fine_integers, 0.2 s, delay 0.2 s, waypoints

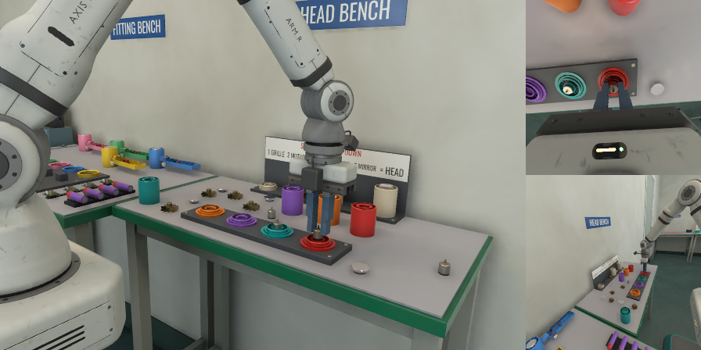R 481 -226 47, -1 0 -100, 0 -100 0, 16. Camera -137 -569 315, 77 59 -24, 61 -79 2
48052,-22635,4731,-31387,-50,144,1628

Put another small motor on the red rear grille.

48051,-22635,3931,-31358,-39,55,0
